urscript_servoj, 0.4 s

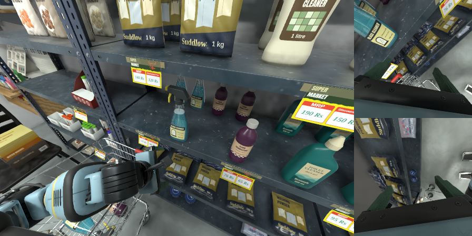R joints -18 22 7 115 -145 46 -91, 272 -331 649, 49 20 -85, -87 9 -48, 110. L joints 57 38 -56 140 19 -91 -4, 426 113 933, 66 -23 -72, -75 -31 -59, 110. Torso joints 446. Base. Head 10 39. Camera 175 15 1371, 77 14 -63, 17 -98 0
servoj([-0.3076, 0.3852, 0.1168, 2.0063, -2.5221, 0.8046, -1.5881]) # right
rq_move(0) # right
servoj([0.9890, 0.6660, -0.9780, 2.4504, 0.3317, -1.5876, -0.0758]) # left
rq_move(0) # left
set_torso([0.446])
set_base([0.000, 0.000, 0.0000])
set_head([0.1754, 0.6806])

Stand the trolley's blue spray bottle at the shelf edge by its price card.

servoj([-0.3070, 0.3850, 0.1167, 2.0059, -2.5231, 0.8056, -1.5875]) # right
servoj([0.9460, 0.9488, -0.9097, 2.4346, 0.5854, -1.4775, -0.2534]) # left
set_base([0.000, 0.000, 0.0002])
